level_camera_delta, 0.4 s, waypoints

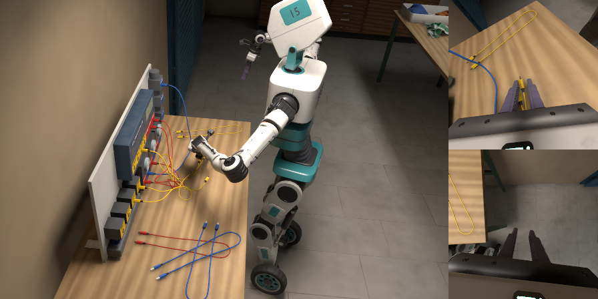R 179 1083 2197, -24 97 6, 26 0 97, 32. L -25 1252 1635, 9 75 65, 93 17 -32, 22. Base. Camera 1274, 3 59 80, 100 -6 0

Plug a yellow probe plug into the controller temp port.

R500500500 L503503500493501482478 B500500500
